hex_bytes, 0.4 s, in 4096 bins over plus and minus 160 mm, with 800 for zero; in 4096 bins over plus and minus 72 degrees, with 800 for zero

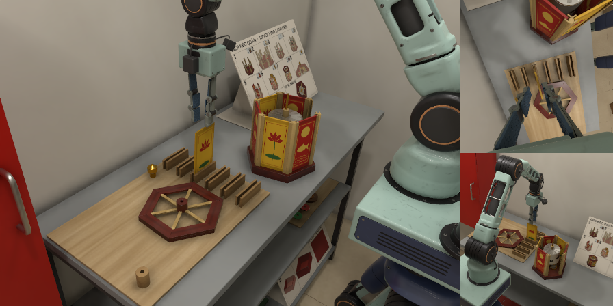R -51 483 904, 1 100 0, 81 -1 -58, 30. Base. Camera 1501, 2 55 84, 100 -4 0

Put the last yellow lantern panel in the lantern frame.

8137D498F800800800C85800800800
